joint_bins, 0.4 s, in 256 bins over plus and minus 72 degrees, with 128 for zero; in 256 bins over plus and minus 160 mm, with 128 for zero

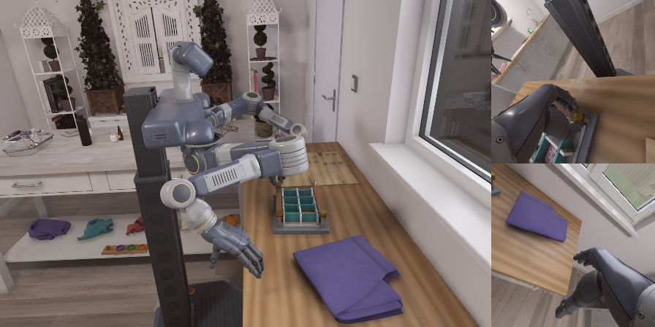R joints 45 102 89 111 -76 -115 -135, 140 -527 202, 0 0 -100, 96 -27 0, 96, tips 15 -12 123, 21 106 124, 4 106 125, -13 107 122, -28 104 102. L joints 34 92 -107 84 133 -80 -106, 387 106 92, -3 -3 -100, 82 57 -4, 20, tips 16 -29 124, 23 -65 125, 6 -63 125, -10 -40 65, -21 -39 58. Torso joints 530. Base. Camera 113 -1178 755, 10 91 -40, 99 -13 -5

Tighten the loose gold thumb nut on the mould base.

128 127 129 128 129 128 127 255 128 128 128 128 128 128 128 128 128 128 128 128 128 128 128 106 127 128 116 115 100 89 9 129 121 124 128 132 126 128 132 126 128 128 126 128 128 126 131 128 128 128
